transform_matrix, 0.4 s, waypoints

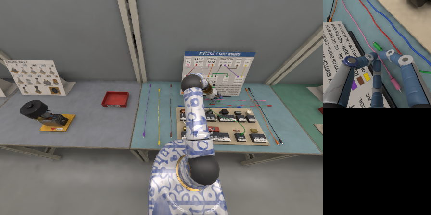R 612 -322 47, 10 -68 -73, -11 72 -69, 7, tips 0 -8 146, 12 7 147, -11 7 147. Base. Head 0 55. Camera 12 151 770, 57 0 -82, 0 -100 0
matrix: -0.989 -0.106 0.105 0.612 -0.149 0.718 -0.680 -0.322 -0.003 -0.688 -0.726 0.047; gripper: 0.007; thumb: 0.000 -0.008 0.146; index: 0.012 0.007 0.147; middle: -0.011 0.007 0.147
base: 0.000 0.000 0.000
head: 0.000 0.960

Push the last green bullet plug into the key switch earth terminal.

matrix: -0.986 -0.099 0.136 0.613 -0.168 0.607 -0.777 -0.342 -0.006 -0.789 -0.615 0.019; middle: -0.012 0.007 0.146
